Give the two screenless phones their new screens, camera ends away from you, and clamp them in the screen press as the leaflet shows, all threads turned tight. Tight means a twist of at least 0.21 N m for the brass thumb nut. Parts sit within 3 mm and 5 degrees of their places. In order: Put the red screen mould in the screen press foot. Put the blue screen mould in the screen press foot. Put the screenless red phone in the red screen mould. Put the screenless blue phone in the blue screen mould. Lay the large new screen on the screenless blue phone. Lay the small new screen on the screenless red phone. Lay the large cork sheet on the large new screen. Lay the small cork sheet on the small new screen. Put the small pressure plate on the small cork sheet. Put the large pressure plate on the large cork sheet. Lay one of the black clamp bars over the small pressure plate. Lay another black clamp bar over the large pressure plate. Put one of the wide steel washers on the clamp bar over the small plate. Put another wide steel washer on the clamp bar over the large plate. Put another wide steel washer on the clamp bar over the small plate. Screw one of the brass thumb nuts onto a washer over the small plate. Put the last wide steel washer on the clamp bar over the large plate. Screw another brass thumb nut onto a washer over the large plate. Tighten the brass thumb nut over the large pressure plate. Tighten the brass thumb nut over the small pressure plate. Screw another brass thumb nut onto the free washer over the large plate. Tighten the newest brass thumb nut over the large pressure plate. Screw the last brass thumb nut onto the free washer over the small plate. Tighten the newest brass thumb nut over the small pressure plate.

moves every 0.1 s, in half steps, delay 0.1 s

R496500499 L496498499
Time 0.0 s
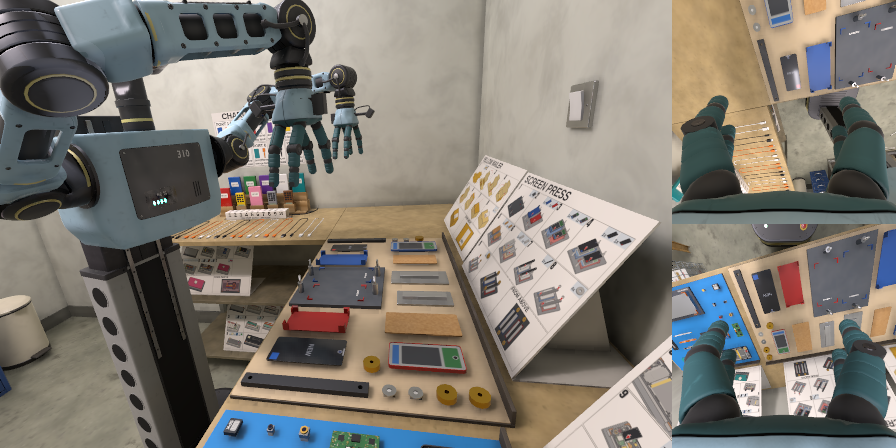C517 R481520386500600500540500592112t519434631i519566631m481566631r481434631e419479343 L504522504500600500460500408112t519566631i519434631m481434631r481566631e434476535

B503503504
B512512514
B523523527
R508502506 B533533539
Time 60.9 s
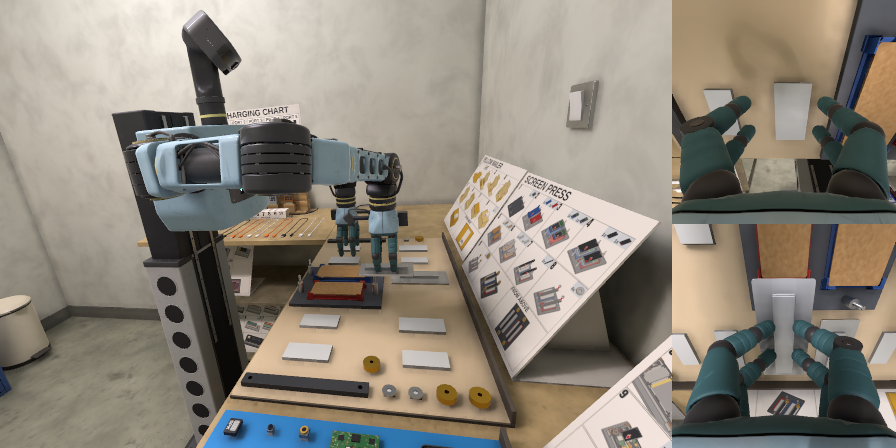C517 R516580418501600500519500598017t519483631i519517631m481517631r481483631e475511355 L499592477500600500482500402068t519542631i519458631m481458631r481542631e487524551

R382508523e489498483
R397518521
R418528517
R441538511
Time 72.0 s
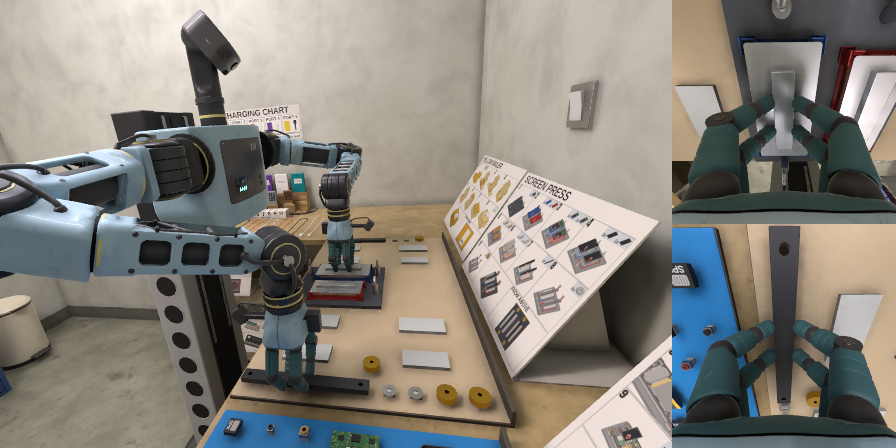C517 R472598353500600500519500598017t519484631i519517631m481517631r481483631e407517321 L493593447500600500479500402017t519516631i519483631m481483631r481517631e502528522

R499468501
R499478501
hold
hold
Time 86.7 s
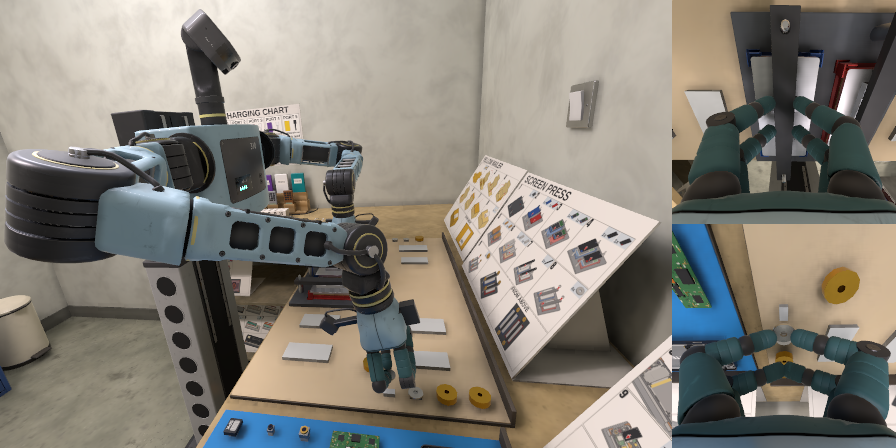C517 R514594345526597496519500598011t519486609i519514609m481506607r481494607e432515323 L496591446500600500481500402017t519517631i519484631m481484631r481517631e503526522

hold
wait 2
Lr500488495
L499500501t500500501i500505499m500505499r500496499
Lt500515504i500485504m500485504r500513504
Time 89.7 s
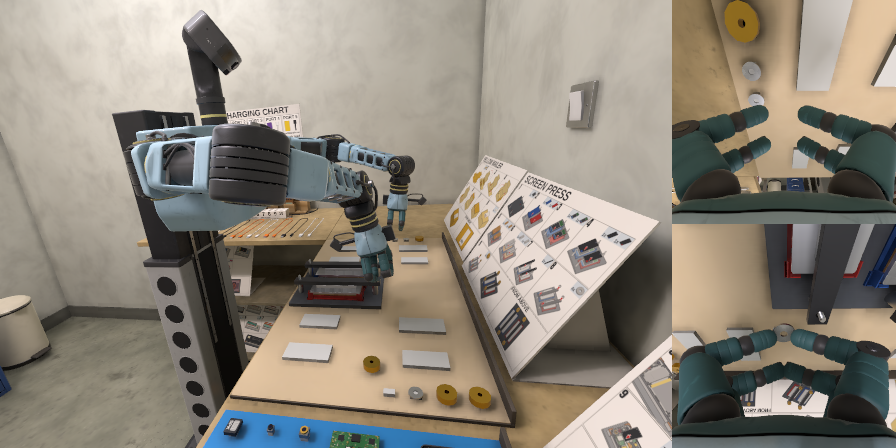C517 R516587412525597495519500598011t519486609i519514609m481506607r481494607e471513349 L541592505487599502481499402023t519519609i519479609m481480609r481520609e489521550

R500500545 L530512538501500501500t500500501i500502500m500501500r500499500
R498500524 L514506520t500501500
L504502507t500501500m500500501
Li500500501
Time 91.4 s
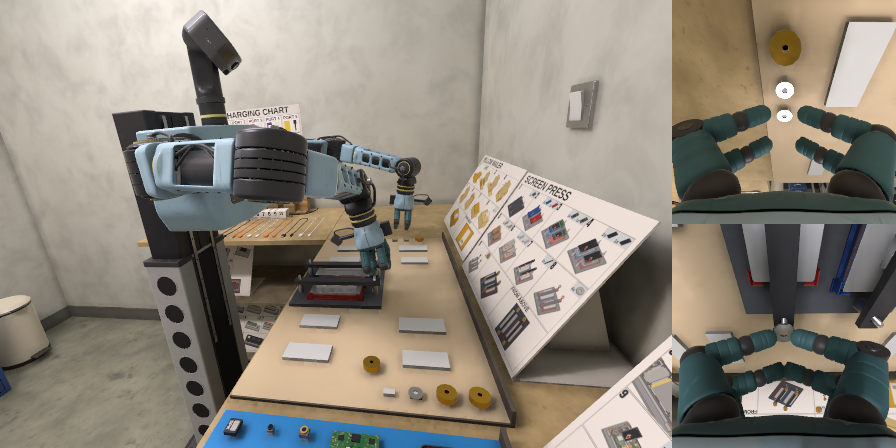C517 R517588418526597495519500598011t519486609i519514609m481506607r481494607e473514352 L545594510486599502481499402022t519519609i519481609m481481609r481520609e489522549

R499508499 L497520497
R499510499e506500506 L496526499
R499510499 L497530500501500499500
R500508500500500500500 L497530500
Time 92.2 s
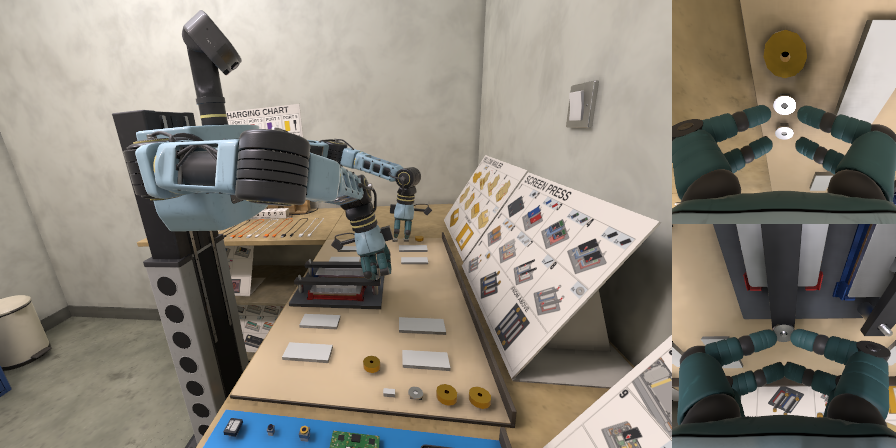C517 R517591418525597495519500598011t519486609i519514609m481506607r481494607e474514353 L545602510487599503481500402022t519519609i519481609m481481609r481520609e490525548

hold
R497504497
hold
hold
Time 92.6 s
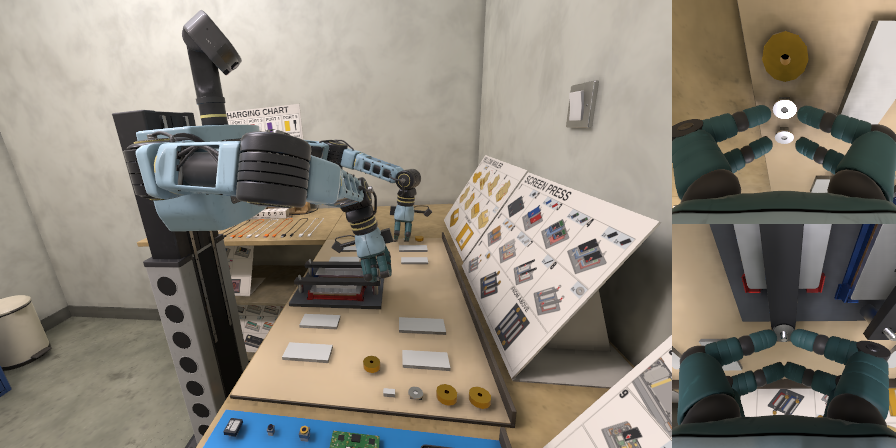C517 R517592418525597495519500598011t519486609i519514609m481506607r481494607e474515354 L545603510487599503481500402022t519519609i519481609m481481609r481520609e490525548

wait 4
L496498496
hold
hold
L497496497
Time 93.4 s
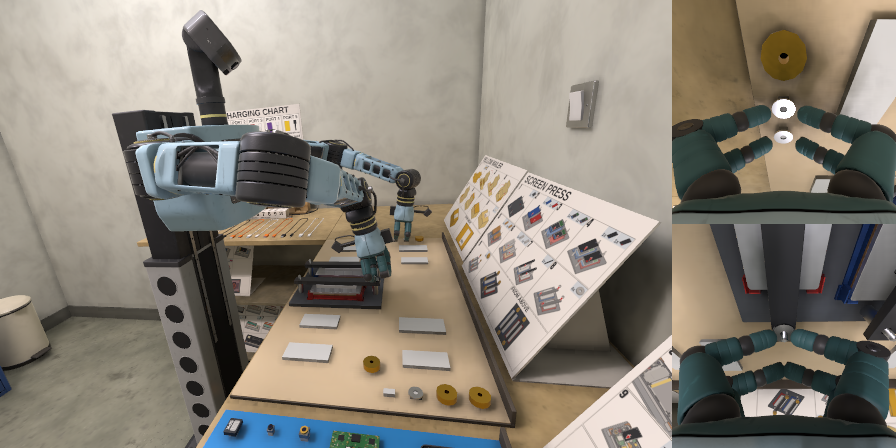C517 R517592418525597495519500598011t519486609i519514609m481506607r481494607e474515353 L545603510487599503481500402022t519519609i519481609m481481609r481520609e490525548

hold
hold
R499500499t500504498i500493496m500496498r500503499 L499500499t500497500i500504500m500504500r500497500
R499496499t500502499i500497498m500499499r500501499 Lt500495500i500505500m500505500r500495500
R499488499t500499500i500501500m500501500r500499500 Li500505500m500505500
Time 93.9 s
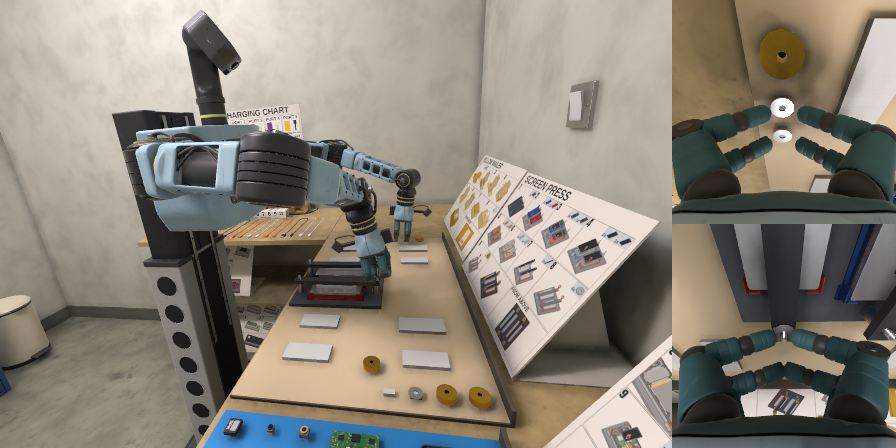C517 R517592418525597495519500598011t519486609i519514610m481506607r481494607e474515354 L545603510487599503481500402019t519518609i519482609m481482609r481518609e490525547

R499478496t500497500i500503500m500503500r500497500 L499500499t500495500i500505500m500505500r500496500
R499470484500504500500t500495500i500505500m500505500r500495500 Lt500495500i500505500m500505500r500496500
R499470470501512501500i500505500m500510501r500490501 Lt500495500i500505500m500505500r500496501
R500478446503522503500m500510501r500490501 Lt500501500i500500499m500505500r500496501
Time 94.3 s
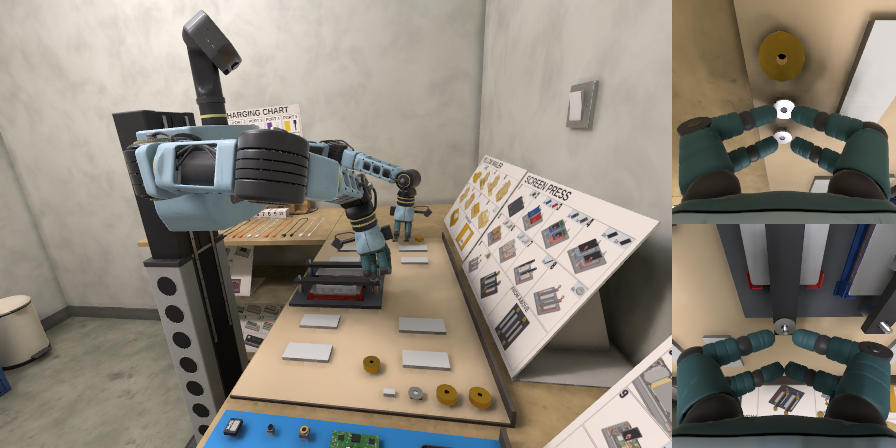C517 R517590417525597495519500598016t519484609i519516610m481509607r481491607e473514353 L545603510487599503481500402011t519513609i519486610m481487609r481514609e490525547

R502486422506530506500r500492501 Lt500501499m500505500r500495500
R505494397506538506500m500504501r500496501 L497500500m500505500r500495500
R503500381506544506500e445498439 L497496500m500504500r500495500
R503508373506548506500r500499501e444500443 L496494499m500501500r500497500
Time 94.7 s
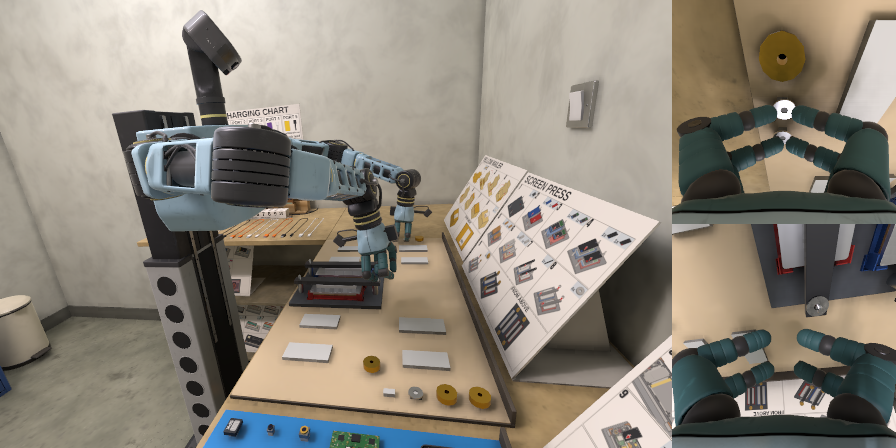C517 R518587403521598494537498593022t519481609i519519610m481518609r481482608e465513342 L545603510487599503481500402012t519514609i519486609m481493609r481508609e490525547

R503512370504550507500e447502449 L499494499t500498499i500503499m500502498r500498498
R503516370504550507500e451506456 L499494499t500495500i500505500m500502499r500497499
R505516371503550506500e452508463 L497492497
R505518371501550504500e459506470 L493484490t500495500i500504500m500502500r500497500
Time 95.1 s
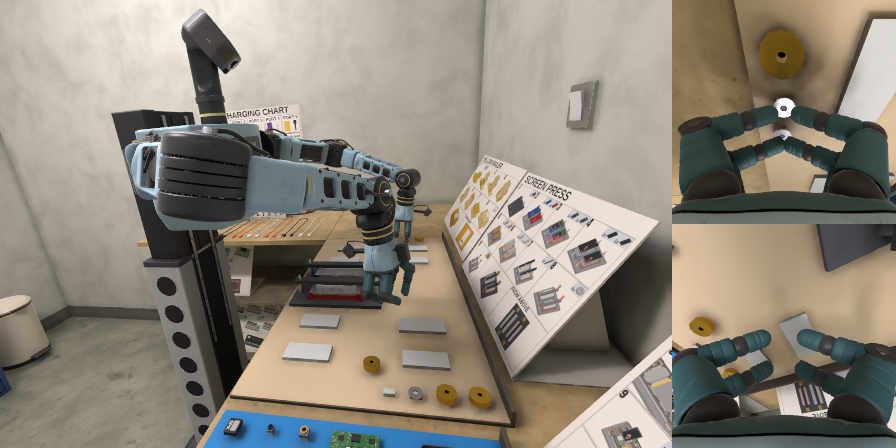C517 R518589383516598492560497580022t519481609i519519610m481519609r481481609e458513335 L545603509487599503481500402008t519512609i519488609m481494609r481507609e490525547

R503520370501550504500 L486478477t500495500i500505500
R503520370501552504500 L479474459t500495500i500505500
R503520373499550504500 L471472442t500499500i500501500m500503498r500497498
R502520385499546504500 L461474423t500499499i500502498m500505497r500495497
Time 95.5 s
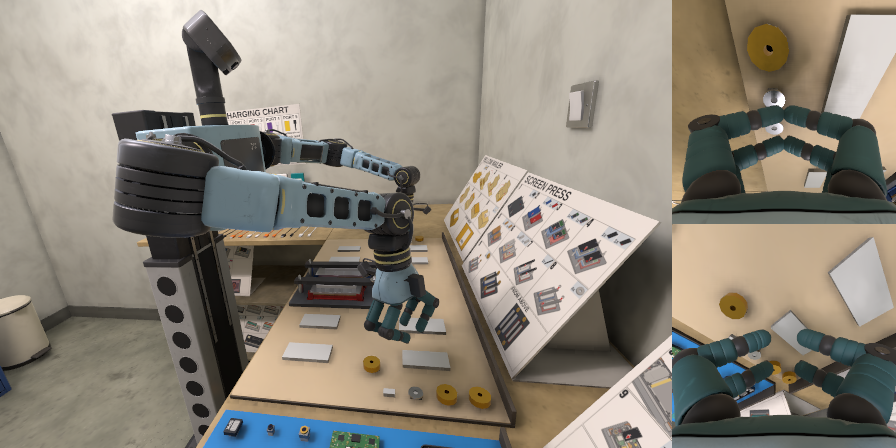C517 R519592361510599490581498559022t519481609i519519610m481519609r481481609e450514330 L543600506487599503481500402000t519506609i519493609m481494610r481506610e490524548

R502518402497538503500 L454474413e517490480
R502514428499528501500 L450476406i500503498
R500510452497520500500e504500501 L448476405m500504497r500496497
R500504475 L450478404
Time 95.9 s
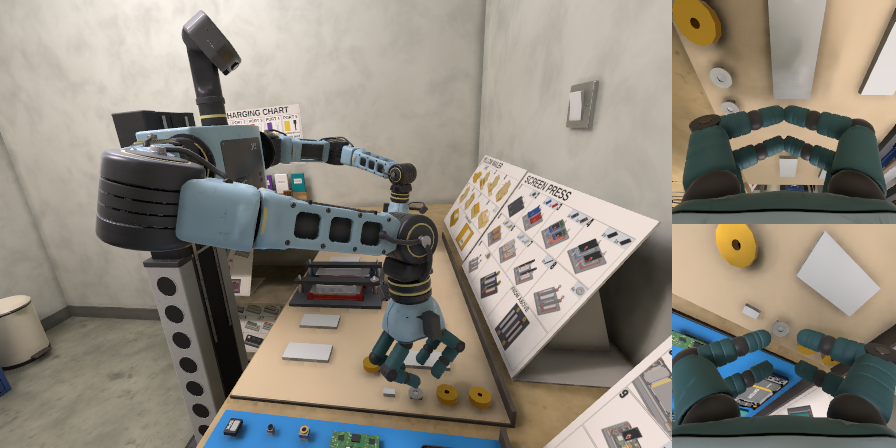C517 R520596342505599488593500536022t519481609i519519610m481519609r481481609e447517329 L535595490487599503481501402000t519506609i519493609m481494610r481506610e493522544

L450478404m500503497
R499500499 L450480404i500502499r500497497
R499500501500500500500 L448480405
L448482405
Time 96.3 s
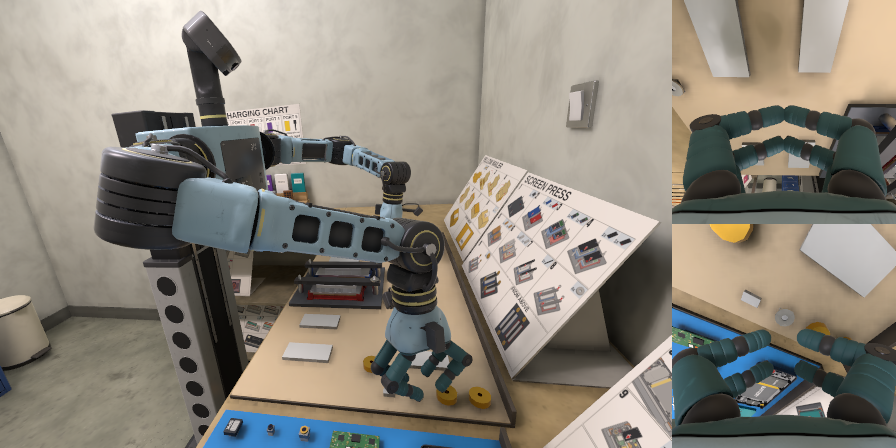C517 R520596339504599487595500533022t519481609i519519610m481519609r481481609e447516329 L528592475487599503481501402000t519506609i519494609m481494610r481506610e497522539

L450484404m500503498
R499498501 L450486404r500498498
L450488406m500502498
L454492416
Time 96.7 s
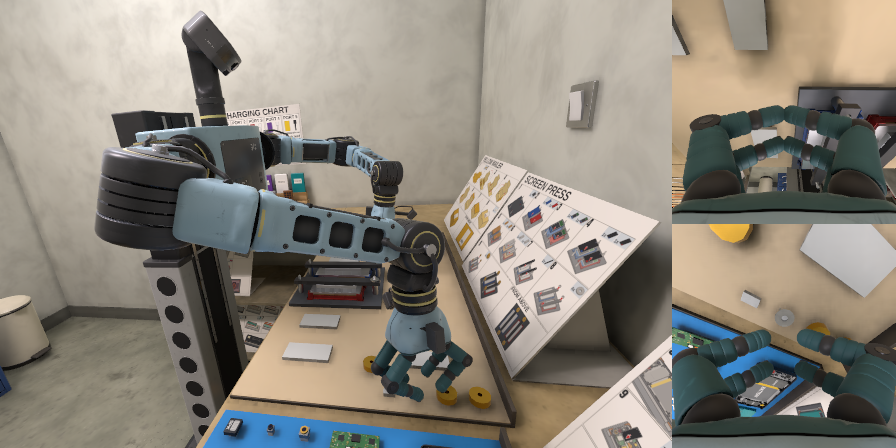C517 R520596339504599487595500533022t519481609i519519610m481519609r481481609e448516329 L519589458487599503481501402000t519506609i519493609m481494609r481506610e501523528

L461494429t500499499
L472498449
L480500466m500502498r500498498
L489502483
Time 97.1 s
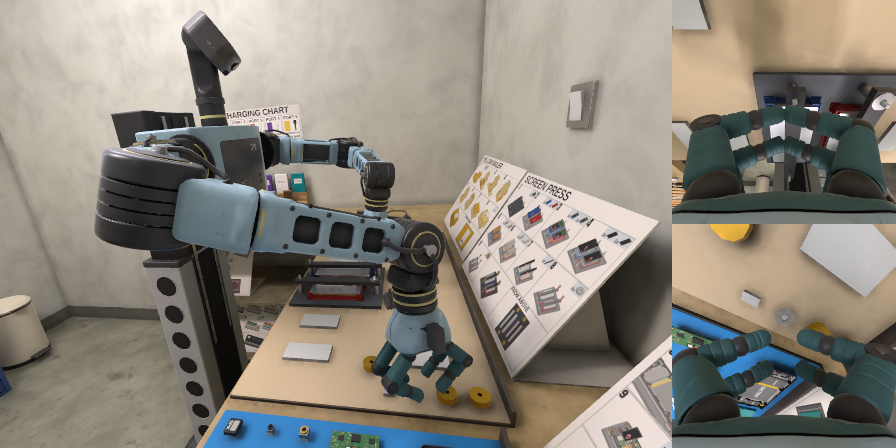C517 R520596339504599487595500533022t519481609i519519610m481519609r481481609e448516329 L512588444487599503481501402000t519506609i519493609m481494609r481506609e504524517

L494500494
hold
hold
hold
Lm500501498
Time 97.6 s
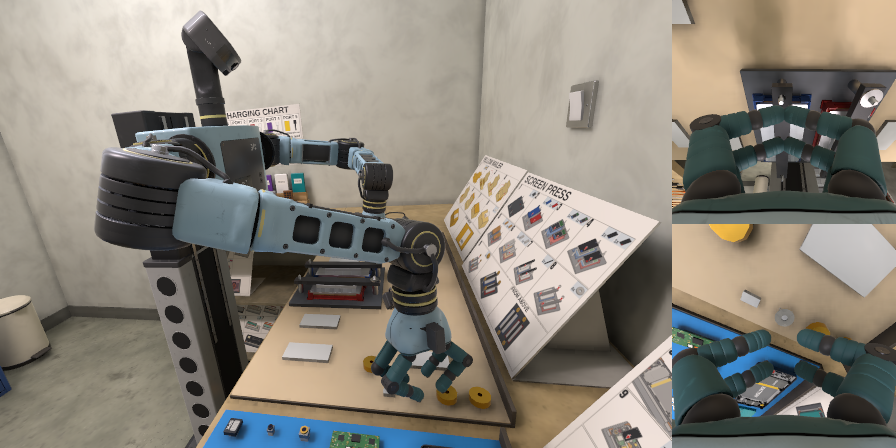C517 R520596339504599487595500533022t519481609i519519610m481519609r481481609e448516329 L511588443487599503481500402000t519506609i519493609m481494609r481506609e504524516

R499498504 Lr500499498
L499500504
R500496506 Li500501499r500499499
R499496504 L499500504
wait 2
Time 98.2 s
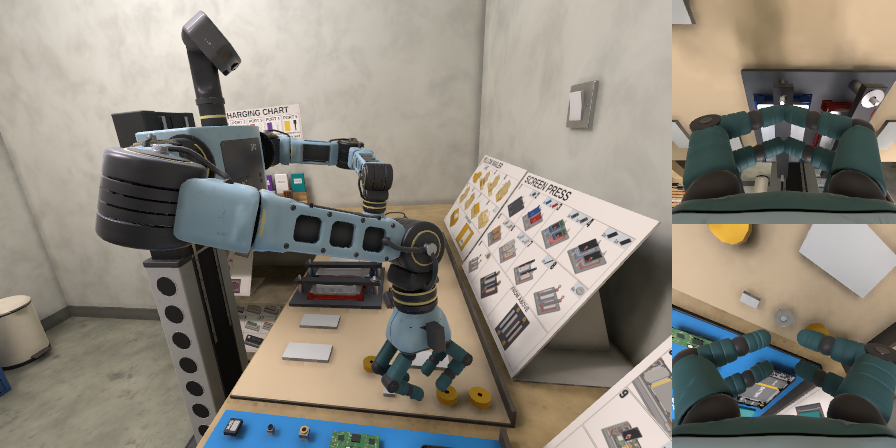C517 R520596340504599487594500533022t519481609i519519610m481519609r481481609e448516329 L511588443487599503481500402000t519506609i519493609m481493608r481507608e504524516

hold
R499506501 L506500514t500501500i500500499m500500499r500500499
R499514501 L511500528t500506500i500495500m500494501r500506500
R499522501 L522500551t500511500i500489500m500487501r500513501
R499526501 L532502569t500511500i500488500m500486501r500514501
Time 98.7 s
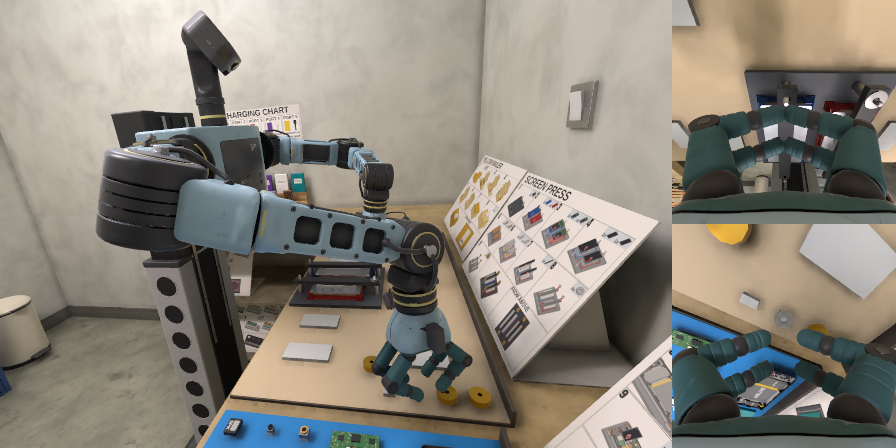C517 R520597340504599487595500533022t519481609i519519610m481519609r481481609e448516329 L512588445487599503481500402000t519508609i519492609m481492608r481508608e504524518

R499524501 L542504588i500491500
R499520501 L548508602m500496500r500504500
R497514503 L552510609e474492571
R497508503 L553512613e471490568
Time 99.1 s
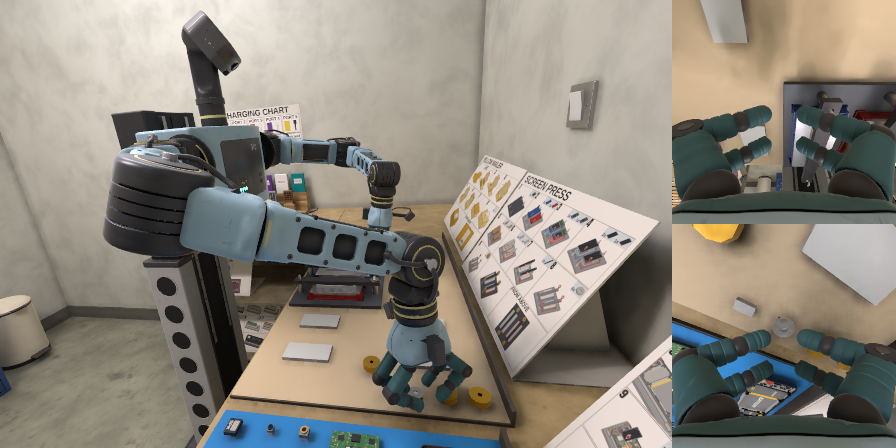C517 R520602340504599487595500533022t519481609i519519610m481519609r481481609e449518330 L519589458487599502481500402022t519519609i519481609m481479609r481521609e501524528

L553514613e473492558
R499500501 L553514613m500501500r500499500e473494552
L555514612
L555514612i500501500m500501500r500499500
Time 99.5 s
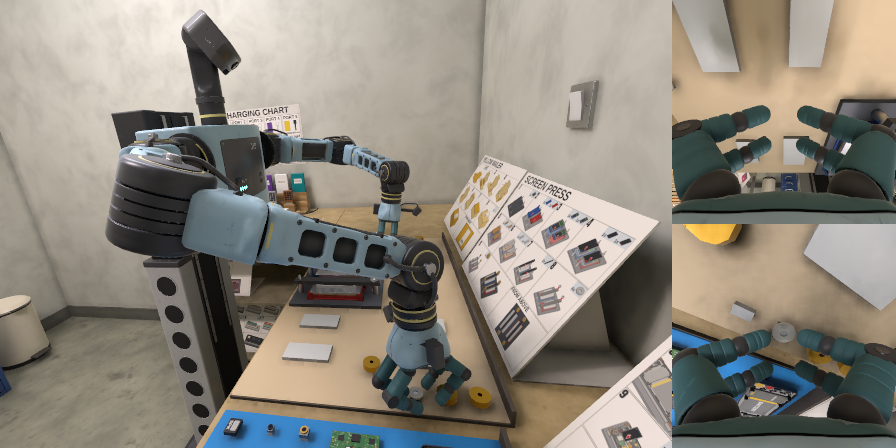C517 R520603340504599487594500533022t519481609i519519610m481519609r481481609e449518330 L530592480486599502481500402023t519519609i519480609m481480609r481520609e495522542

L555516612m500501500r500499500
L552514609
L548512599
L539510585
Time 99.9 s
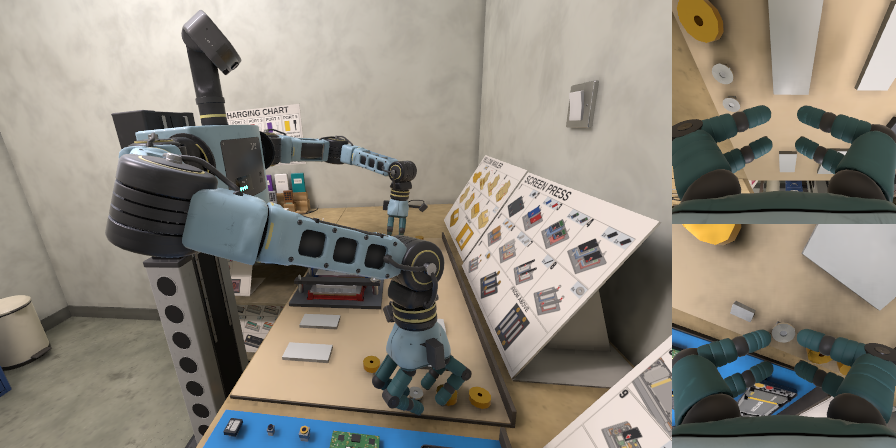C517 R520603340504599487595500533022t519481609i519519610m481519609r481481609e449518330 L539594499486599502481500402022t519519609i519481609m481481609r481519609e491522548

L528510562
L518508544
L508504523
L504500510
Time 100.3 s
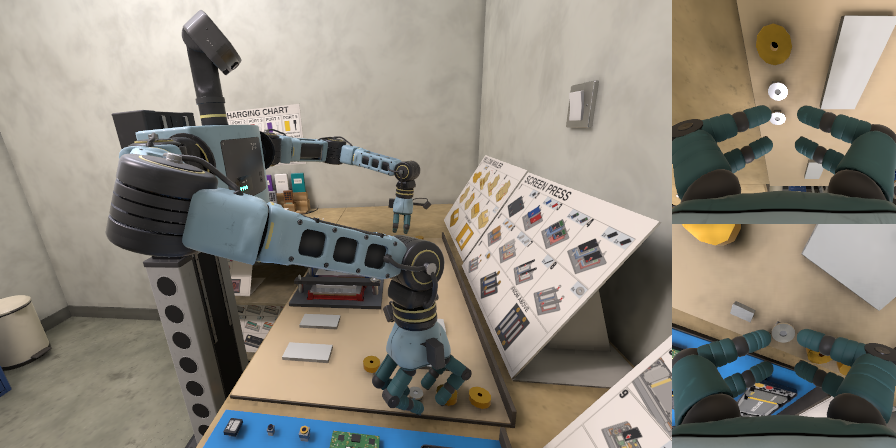C517 R520603340504599487595500533022t519481609i519519610m481519609r481481609e449518330 L544596509486599502481500402022t519519609i519481609m481481609r481519609e489523549

L499498501500500500500
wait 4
L499500499
hold
hold
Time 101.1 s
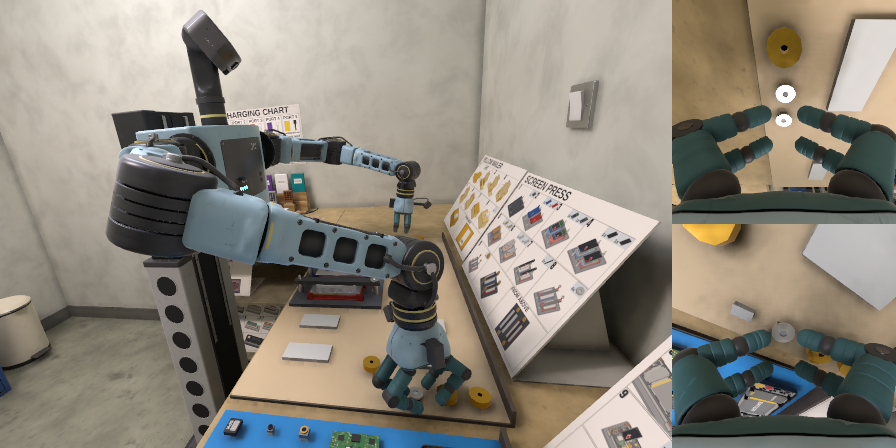C517 R520603340504599487595500533022t519481609i519519610m481519609r481481609e449518330 L545596510486599502481500402022t519519609i519481609m481481609r481519609e490523549

hold
R497500500t500505500i500494499m500495500r500505500 L499504499
R497502500 L497512497
Rt500505500m500495500r500505500 L497522497
Rt500505500i500495500m500495500r500505500 L499526499
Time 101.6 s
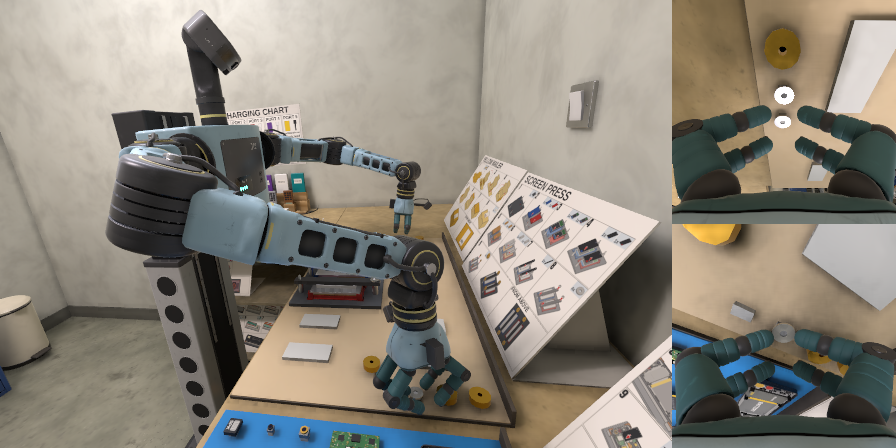C517 R520603340504599487595500533015t519485609i519516609m481516609r481484609e449518330 L545597509486599502481500402022t519519609i519481609m481481609r481519609e490523549

Rt500505500i500495500m500495500r500505500 L499526499
Rt500503500i500498500m500495500r500505500 L499522499
Rt500500499i500500499m500495500r500505500 L499514499
Ri500500499m500495500r500505500 L500508500
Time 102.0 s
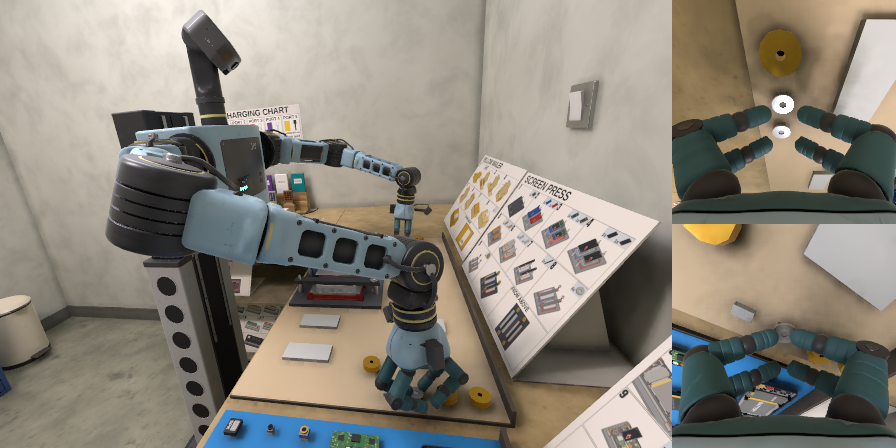C517 R520603340504599487595500533010t519488610i519514610m481510609r481490609e449518330 L545602509486599502481500402022t519519609i519481609m481481609r481519609e490525547

Rm500495500r500505500
R499498501t500502499i500497499m500499499r500501499
R499496501t500504498i500495497m500498497r500502497
R499494501t500505497i500493496m500496495r500504495
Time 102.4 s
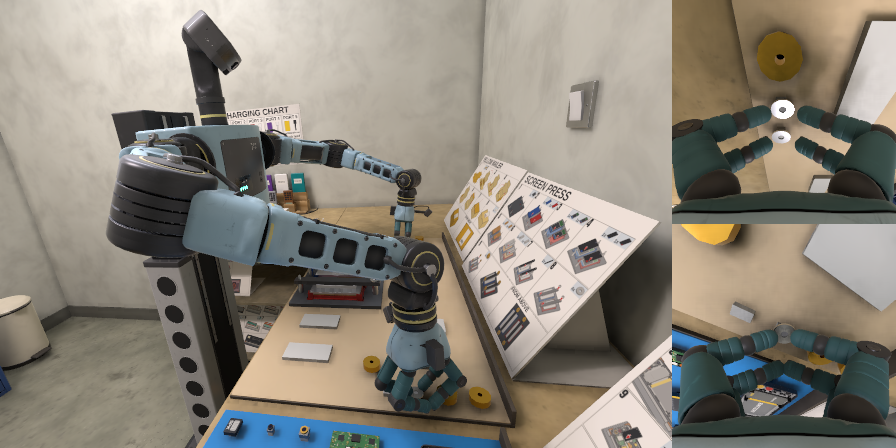C517 R520603340504599487595500533010t519487609i519514609m481507609r481493609e449518330 L545603509486599502481500402022t519519609i519481609m481481609r481519609e490525547

R499492499t500505497i500492495
R499492499
R497490500
R497488503500498500500
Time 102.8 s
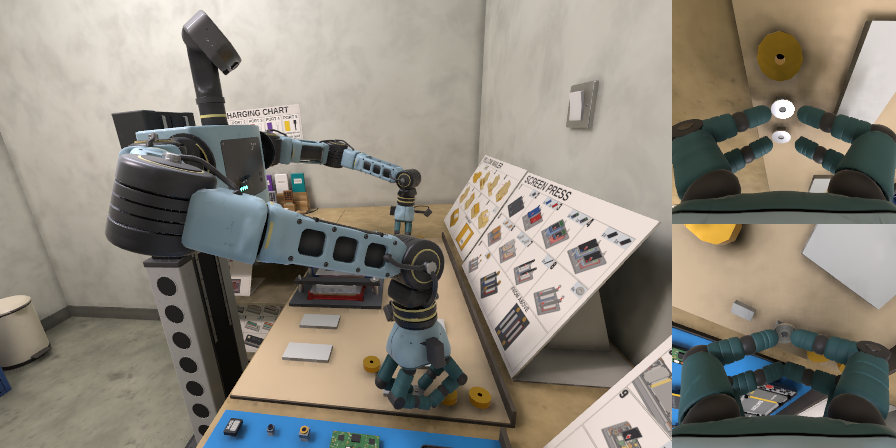C517 R520602340504599487595500533010t519488609i519514609m481506607r481494607e449518330 L545603509486599502481500402022t519519609i519481609m481481609r481519609e490525547

R490484513500496500500
R483482525501490499500
R471482548503484500500
R460480568501476501500
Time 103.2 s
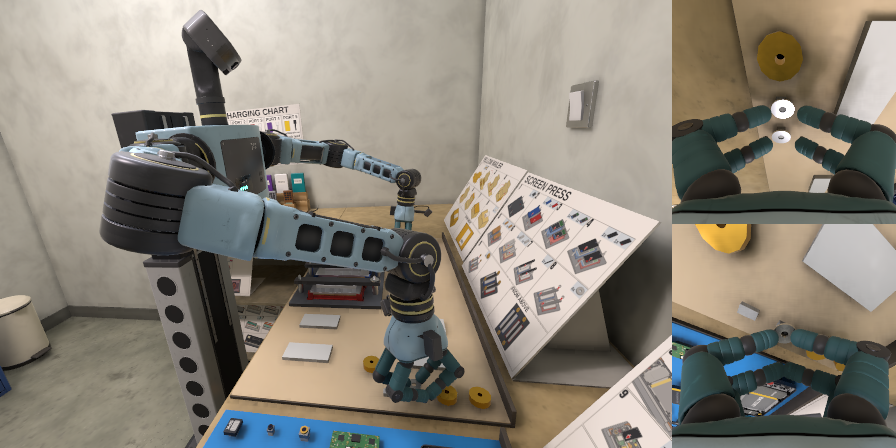C517 R519600342505599487593500536010t519488609i519514609m481506607r481494607e447517328 L545603509486599502481500402022t519519609i519481609m481481609r481519609e490525547

R447480589501470501500
R439480600501466501500 L497500500
R434480610501462501500
R433480611501462501500e503490500
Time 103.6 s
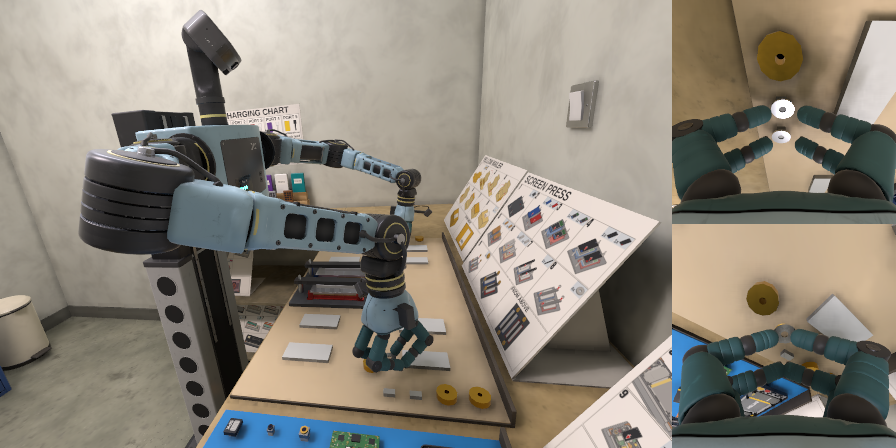C517 R510596357507599489586500552010t519488609i519514609m481506607r481494607e444516327 L545603509486599502481500402022t519519609i519481609m481481609r481519609e490525547

R432482613501460501500
R432482613501460501500
R432482613503460503500
R432482613501460501500
